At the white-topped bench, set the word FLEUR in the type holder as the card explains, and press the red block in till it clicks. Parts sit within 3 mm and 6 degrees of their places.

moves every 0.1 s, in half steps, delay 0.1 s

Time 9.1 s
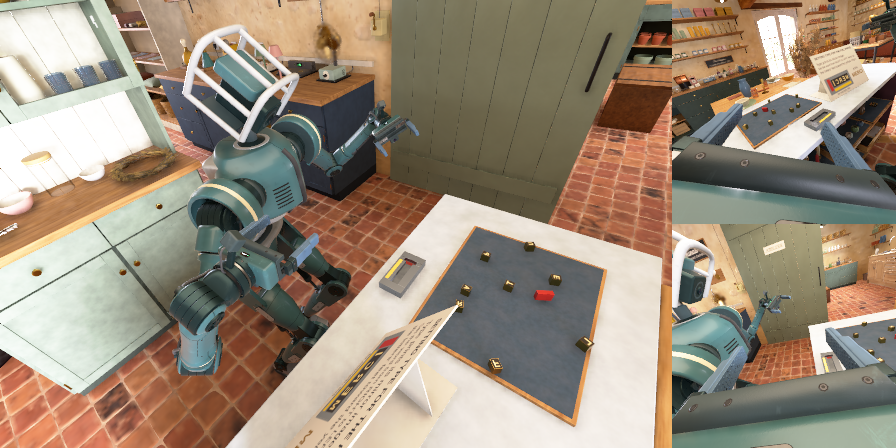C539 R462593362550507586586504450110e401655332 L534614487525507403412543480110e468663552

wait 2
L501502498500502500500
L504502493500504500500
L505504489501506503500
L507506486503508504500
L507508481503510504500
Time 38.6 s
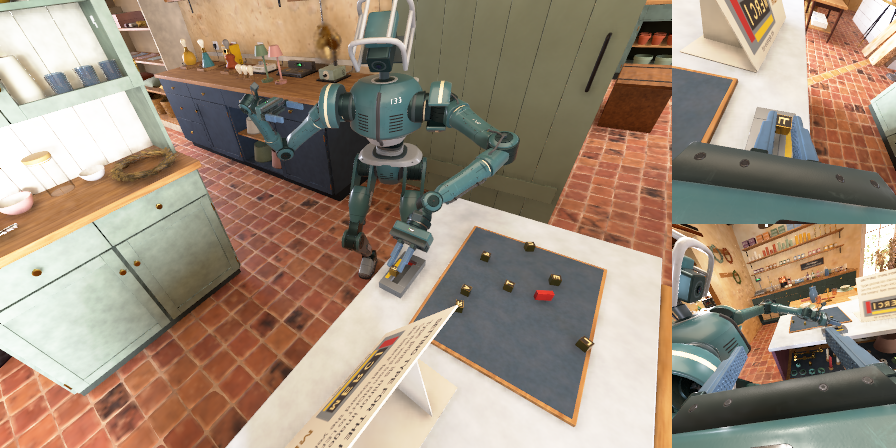C539 R442593525586507450450504414110e412655585 L518663393446551433422500562021e609618469

L508506493498496499500
hold
hold
L500500500
hold
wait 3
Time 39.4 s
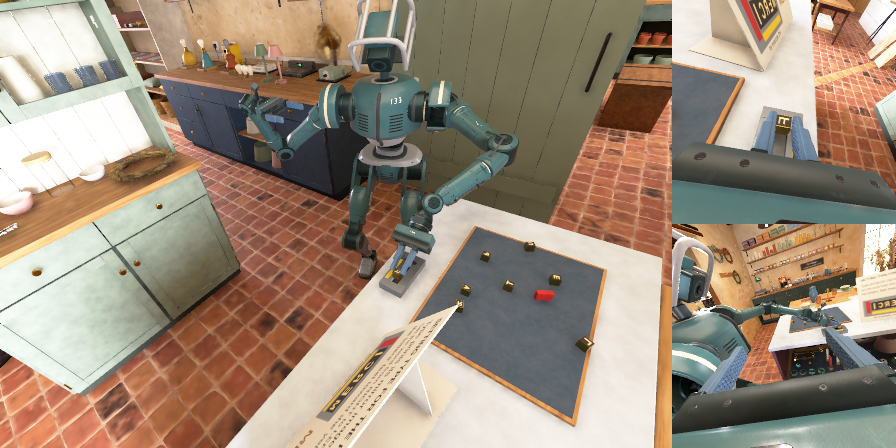C539 R442593525586507450450504414110e412655585 L519664392448551431420501560021e609619469

L498502499
L497504496
L496508496502498501500
L496508496
L496508496
L497508496
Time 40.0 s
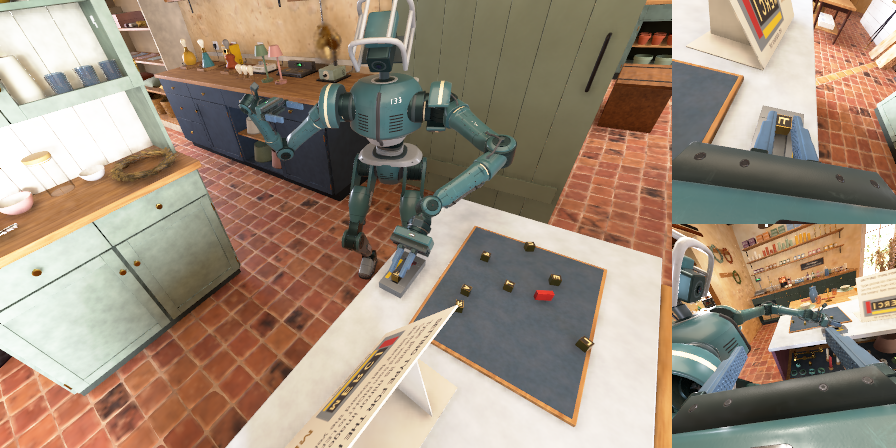C539 R442593525586507450450504414110e412655585 L518666391449551431420500560021e607620468

L496508498
L496508498
L497510496
L499510497
L499510497
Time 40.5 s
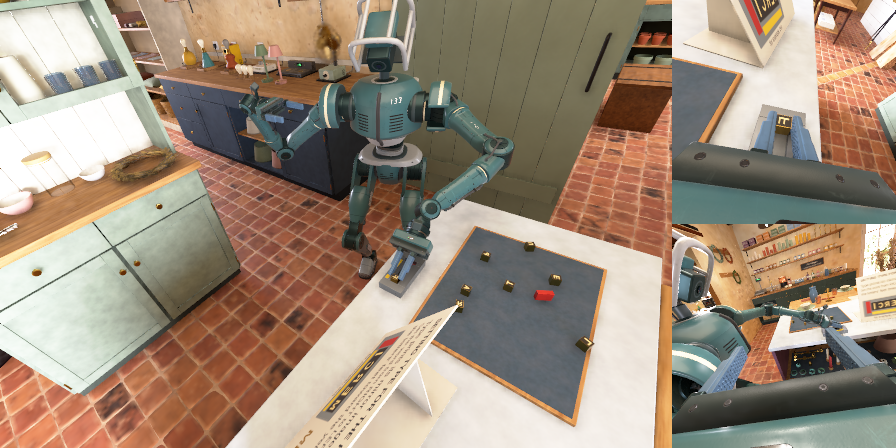C539 R442593525586507450450504414110e412655585 L518669390449551431420500560021e606621468

L499508497
L498500499
hold
hold
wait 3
L497500496500500500512
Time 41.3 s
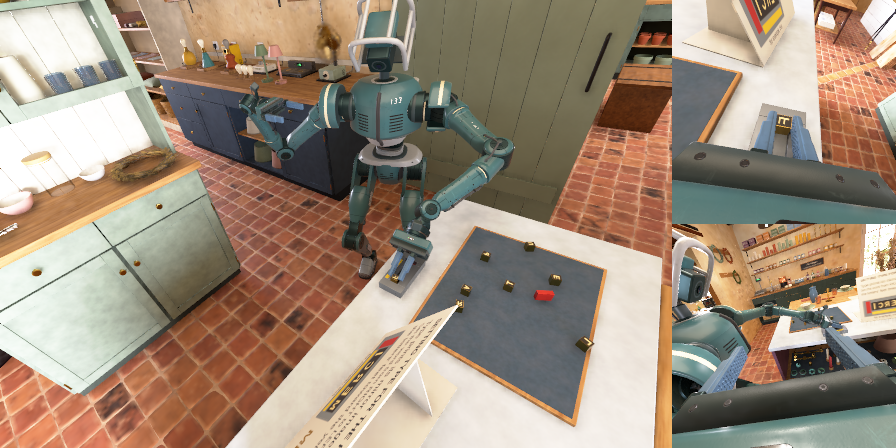C539 R442593525586507450450504414110e412655585 L518669390449551431420500560021e606622468

hold
hold
hold
hold
hold
L500492500
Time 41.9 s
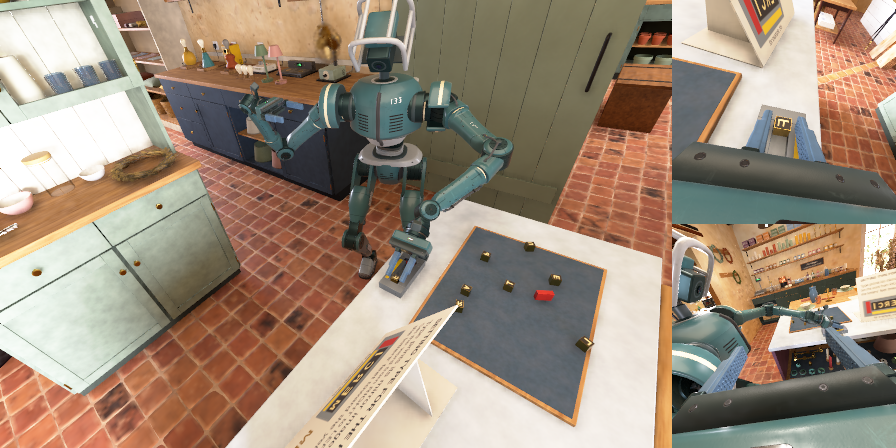C539 R442593525586507450450504414110e412655585 L517669390449551431420500560033e605622468

L503480499500500500504
L510462494500496500500
L524454487500490500500
L553456475500480500500
L581470462503470499500e526480506
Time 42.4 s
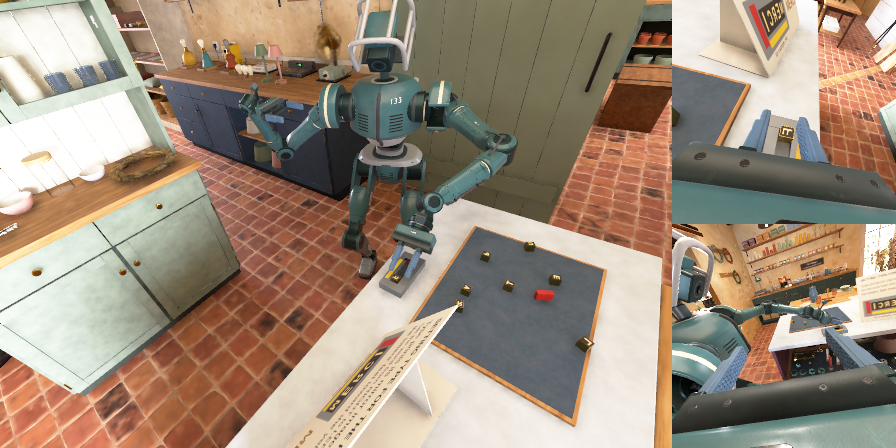C539 R442593525586507450450504414110e412655585 L523660387454551427415500553037e609618469

L602480453503462499500e527486509
L608488453501460498500e526496511
L614494456501458498500e521498508
L614496459503458499500e521498511
L615494466503458499500e517496506
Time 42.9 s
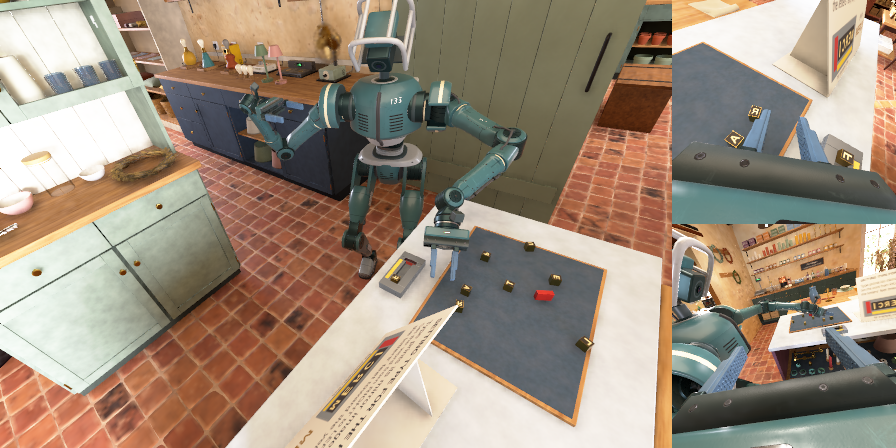C539 R442593525586507450450504414110e412655585 L552656375483553417402500519037e616615471

L619494472503456499500e520498510
L619494481503456499500e520496510
L621494487503456499500e518494509
L620496493503458499500e518494509
L620496497502456501500
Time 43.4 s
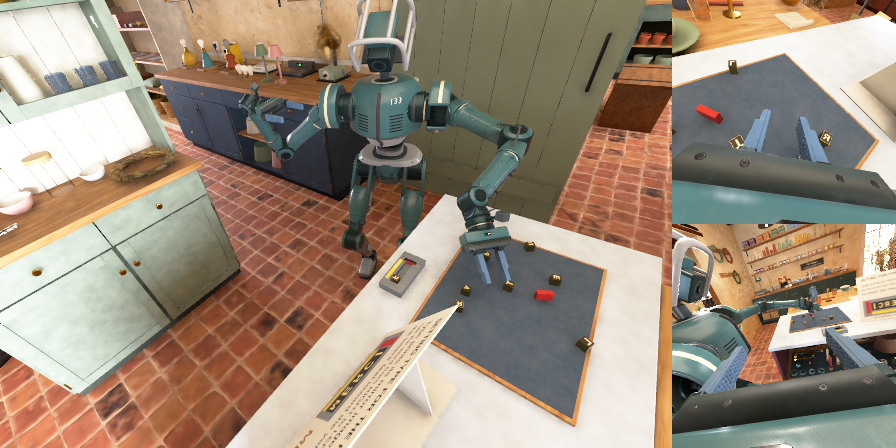C539 R442593525586507450450504414110e412655585 L584655371517556419402500480037e621614474

L620496506502456501500
L621498513503456499500
L617496521502456501500
L617498525502454501500
L615498533502454501500
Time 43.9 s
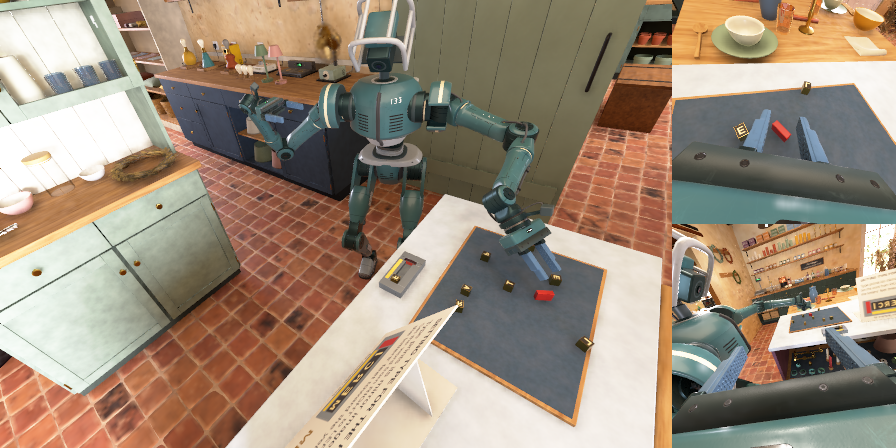C539 R442593525586507450450504414110e412655585 L616654375547558433419500442037e626614477

L614500539502454501500
L612500545502454501500e518492513
L609500550502452501500
L606500557502452501500
L602502564501452503500
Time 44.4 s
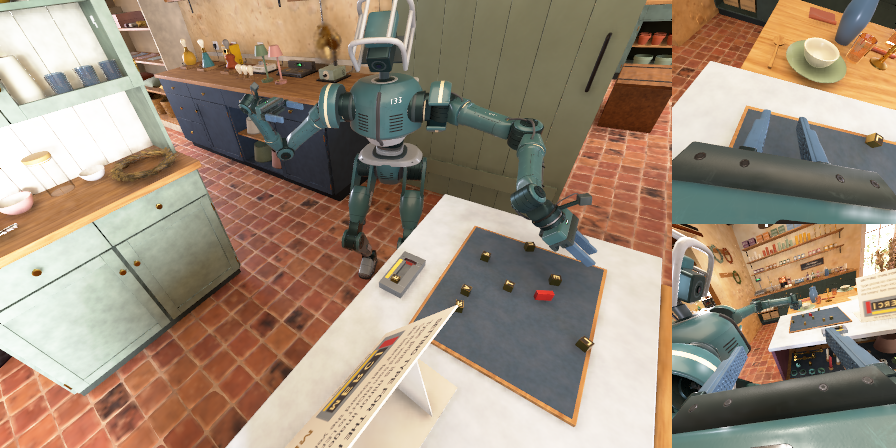C539 R442593525586507450450504414110e412655585 L646654388570559460451500413037e631613480

L598502569501450503500
L595502574501448503500
L587504581501448503500
L582504586501446503500
L574504589501446503500
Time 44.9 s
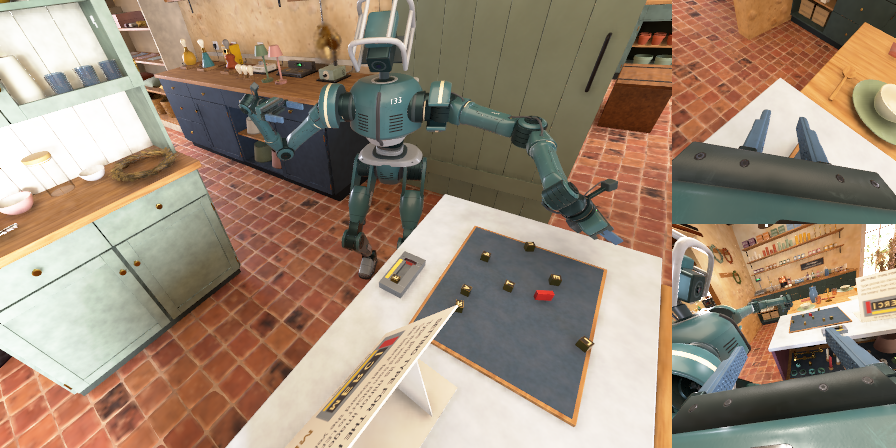C539 R442593525586507450450504414110e412655585 L670655409578562497496500400037e635613485

L569506590501446503500
L557506582499452502500
L547504571499458502500
L537502556499466502500
L529502546499472502500
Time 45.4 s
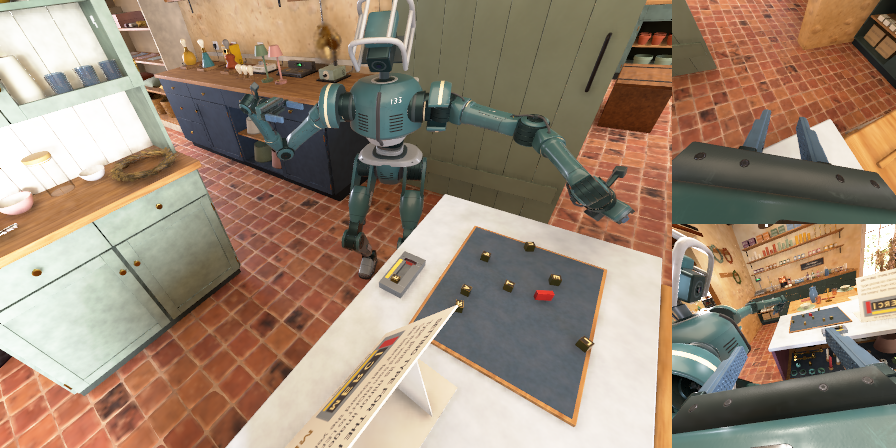C539 R442593525586507450450504414110e412655585 L684657429571564529537500407037e639614488

L520502532500480500500
L513502520500488500500
L504502509
L503500504
hold
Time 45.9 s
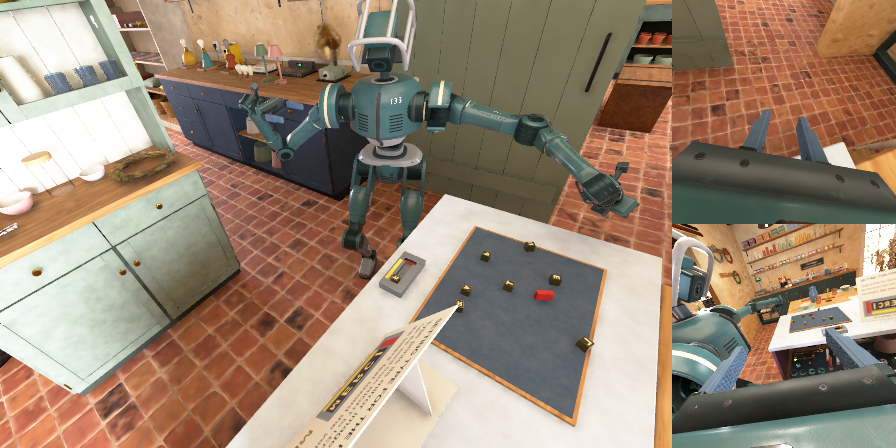C539 R442593525586507450450504414110e412655585 L688657434568564536547500412037e639614489

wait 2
B504499500
B511496500
B520493500
B528489500
B535487500
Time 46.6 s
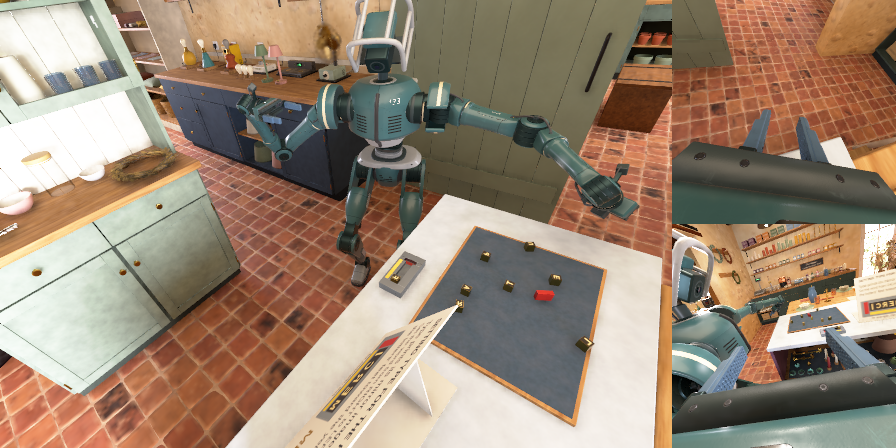C539 R439593520586507450450504414110e407655579 L684657430568564535547499412037e634614482

B541485500
B548483500
B553480500
B558478500
B561477500
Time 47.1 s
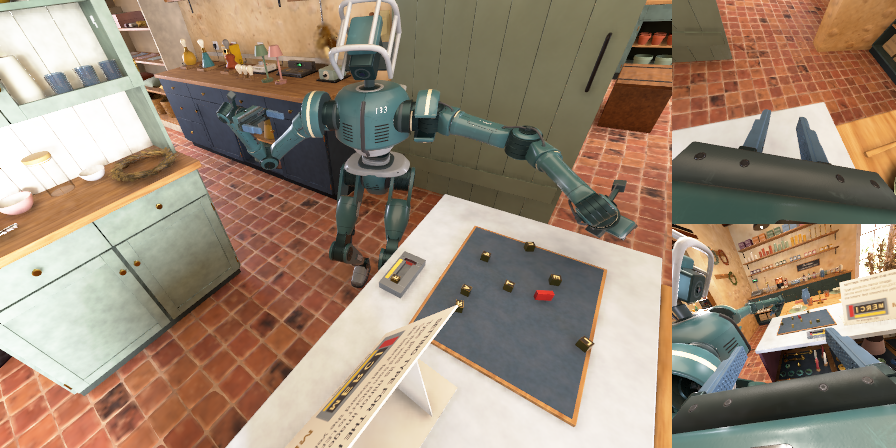C539 R422593499586507450450504414110e390655557 L668657409568564535547500412037e617614460

B564476500
B566476499
B567475499
B567475500
B566476500
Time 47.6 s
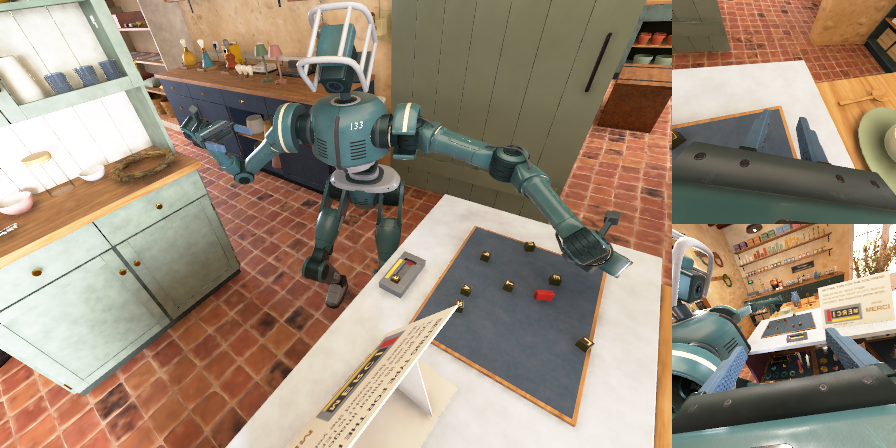C539 R399593469586507450450504414110e367655527 L644657379568564535546500411037e594614430

B564477500
B561478500
B556479500
B551481500
B546483500
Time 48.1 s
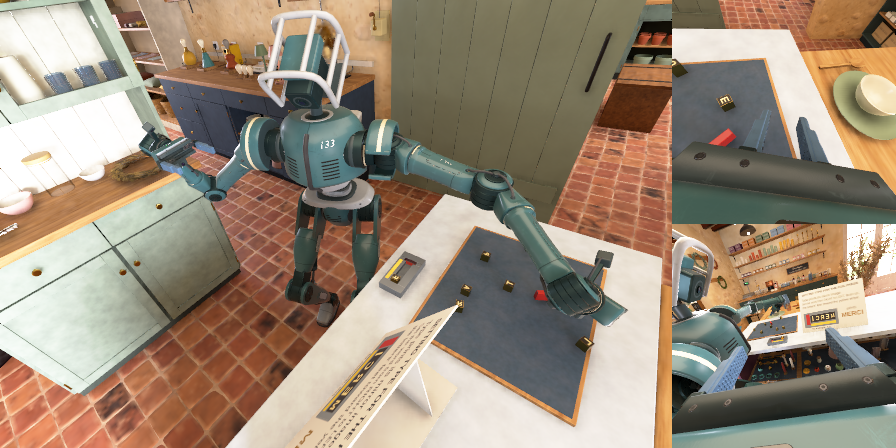C539 R378594442586507450450504414110e346655500 L623657351568564535546500411037e573614403

B540485500
B532488500
B525491500
B517494500
B509496500
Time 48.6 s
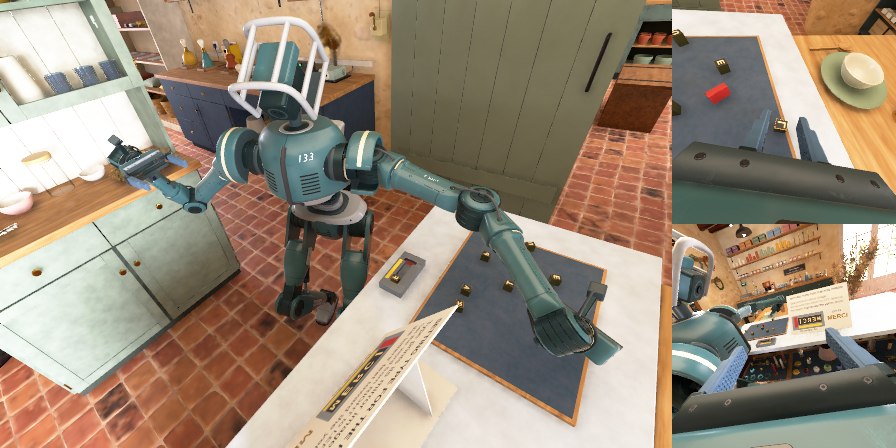C539 R366593427586507450450504414110e336655487 L611657336568564535546500411037e562614390

hold
hold
L500500500
hold
hold
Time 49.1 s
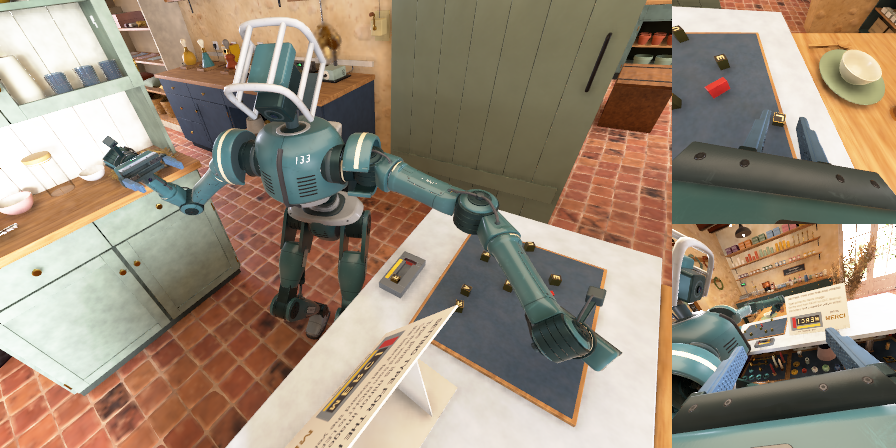C539 R365593426586507450450504414110e335655486 L610657335568564535546500411037e562614389

hold
L503502504
L505506507
L509512509
L512516508
L511514505
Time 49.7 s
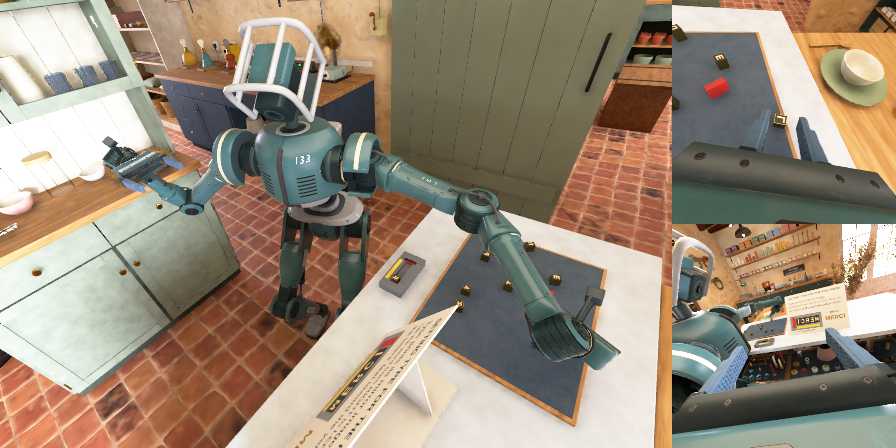C539 R365593426586507450450504414110e335655486 L612659337568564535546500411037e563614391

L507510504
hold
hold
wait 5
L504506502500500500497
L505512503
